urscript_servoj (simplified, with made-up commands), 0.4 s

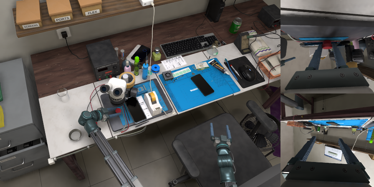R joints -18 3 23 -24 -17 24, 682 4 958, 95 18 -27, -19 98 0, 80. L joints 56 140 140 58 -91 -91, 600 613 894, 69 -49 -53, 58 81 0, 35. Torso joints 532. Camera -30 289 2191, 52 15 -84, 33 -94 3
right: servoj([-0.3099, 0.003, 0.023, -0.4113, -0.2945, 0.4242])
right: rq_move(0)
left: servoj([0.9693, 0.140, 0.140, 1.0132, -1.5868, -1.5834])
left: rq_move(143)
set_torso([0.532])

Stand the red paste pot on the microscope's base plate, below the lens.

right: servoj([-0.3097, 0.003, 0.023, -0.4098, -0.2944, 0.4230])
left: servoj([0.9621, 0.140, 0.140, 1.0075, -1.5799, -1.5818])
left: rq_move(155)
